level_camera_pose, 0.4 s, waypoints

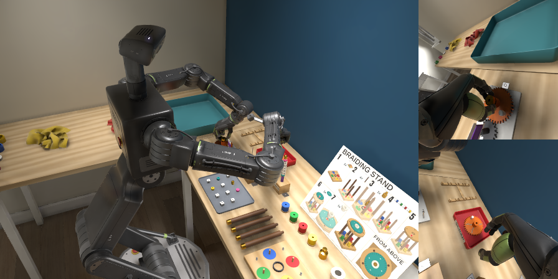R 283 847 1170, 0 100 0, 56 0 83, 40, tips 15 19 124, 23 74 126, 6 75 125, -10 40 66, -22 39 60. L 64 920 1352, 1 100 -1, 93 -1 -36, 16, tips 15 -31 124, 24 -62 125, 6 -62 124, -10 -41 57, -22 -41 52. Base. Camera 983, -1 57 82, 100 1 0
R571712543500600500556500583040t500500500i500500500m500500500r500500500l500500500 L516730588501600499593499464016t500500500i500500500m500500500r500500500l500500500 B500500500

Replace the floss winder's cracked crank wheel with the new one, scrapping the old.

R571712543500600500556500583041 L516730588500600500523500403001t501483495i498508498m500505498r499499499
